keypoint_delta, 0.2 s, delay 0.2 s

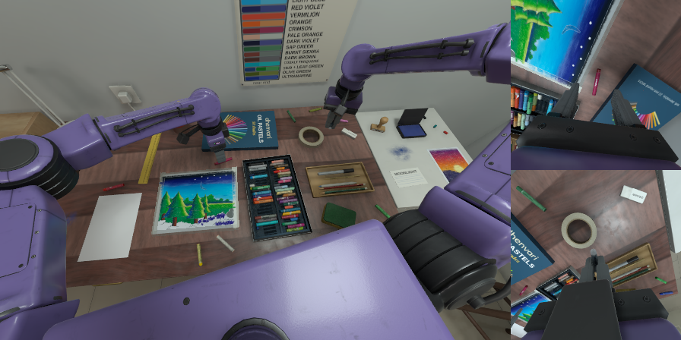R 258 493 456, 0 100 0, 97 0 -26, 9. L -129 555 383, 0 100 0, -38 0 93, 60. Base. Head -17 61. Camera 634, 0 87 49, 100 0 0

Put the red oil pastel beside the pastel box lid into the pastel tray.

R500500500508500498491500502 L505558505512500468486499530 B500500500 E500500
